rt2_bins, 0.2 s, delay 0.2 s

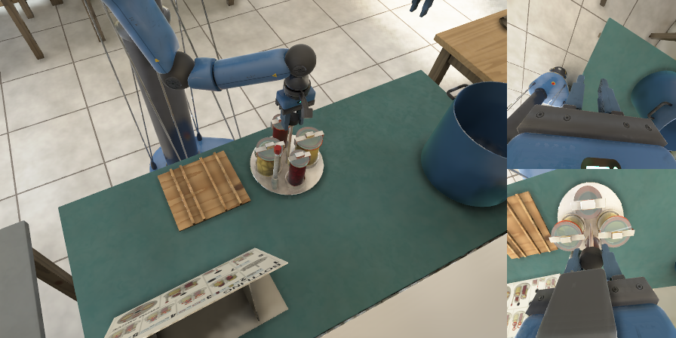R 462 -21 219, -1 1 -100, 52 85 1, 38. L 589 567 307, 0 0 -100, 97 -25 0, 28. Base. Camera 765 -653 1013, -32 45 -83, 82 57 0

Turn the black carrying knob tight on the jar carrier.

0 128 129 128 127 128 49 254 128 128 128 128 128 128 180 128 128 128
